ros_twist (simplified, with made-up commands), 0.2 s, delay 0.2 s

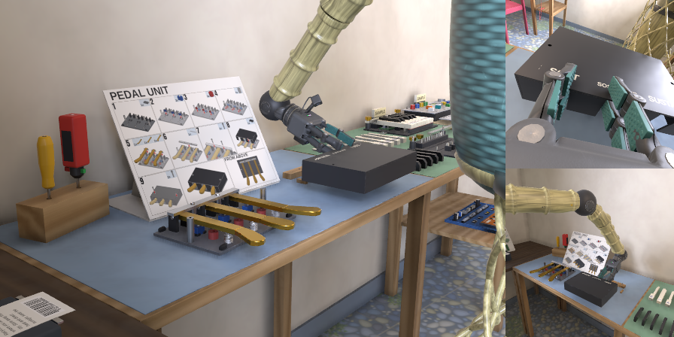R 673 -466 95, -93 -1 -38, -1 100 0, 47. Camera -124 826 432, 62 -74 -26, -76 -65 0

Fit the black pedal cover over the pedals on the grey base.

twist: {linear: {x: 0.006, y: 0.001, z: 0.168}, angular: {x: 0.00, y: 0.00, z: 0.00}}
gripper: {position: 0.037}
